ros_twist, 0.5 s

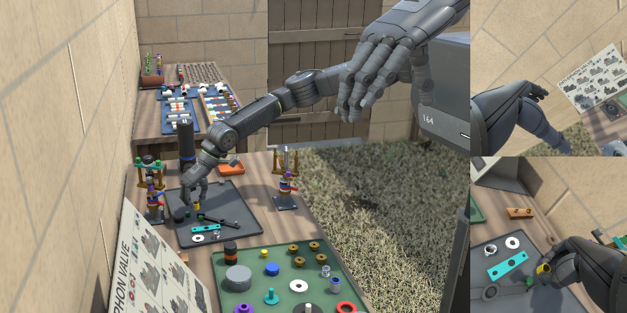R 632 -335 918, 0 -1 -100, 97 23 0, 12, tips 13 28 104, 20 52 105, 5 52 105, -8 34 49, -18 33 44. L 543 340 1389, 0 0 -100, -100 0 0, 81, tips 13 10 103, 18 -89 104, 3 -90 105, -11 -90 102, -24 -88 86. Base. Camera 814 705 1522, -25 -88 -40, -96 29 -3

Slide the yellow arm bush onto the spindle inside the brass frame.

right_twist: {linear: {x: -0.228, y: -0.016, z: 0.138}, angular: {x: 0.01, y: 0.01, z: 1.18}}
right_gripper: {position: 0.000}
right_thumb: {thumb_x: 0.000, thumb_y: 0.000, thumb_z: 0.000}
right_index: {index_x: 0.000, index_y: 0.000, index_z: 0.000}
right_middle: {middle_x: 0.000, middle_y: 0.000, middle_z: 0.000}
right_ring: {ring_x: 0.000, ring_y: 0.002, ring_z: -0.003}
right_little: {little_x: -0.001, little_y: 0.002, little_z: -0.001}
left_twist: {linear: {x: -0.001, y: -0.002, z: 0.001}, angular: {x: 0.00, y: 0.00, z: 0.00}}
left_gripper: {position: 0.081}
left_thumb: {thumb_x: 0.000, thumb_y: 0.000, thumb_z: 0.000}
left_index: {index_x: 0.000, index_y: 0.000, index_z: 0.000}
left_middle: {middle_x: 0.000, middle_y: 0.000, middle_z: 0.000}
left_ring: {ring_x: 0.000, ring_y: 0.000, ring_z: 0.000}
left_little: {little_x: 0.000, little_y: 0.000, little_z: 0.000}
cmd_vel: {linear: {x: 0.000, y: 0.000}, angular: {z: 0.000}}
